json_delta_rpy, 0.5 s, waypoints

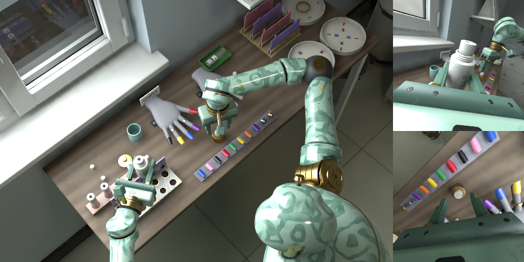R 489 -388 814, -1 -1 -100, 78 62 -1, 54. L 636 -159 905, 13 -99 -5, -99 -13 0, 41. Base. Camera 247 329 2164, 20 -44 -88, -94 -34 -4

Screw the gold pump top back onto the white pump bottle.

{"right": {"position": {"x": -1.1, "y": 0.3, "z": -53.9}, "rotation": {"roll": 0.0, "pitch": -0.1, "yaw": -0.1}}, "left": {"position": {"x": -0.2, "y": 0.0, "z": 0.2}, "grip": 0.28}}
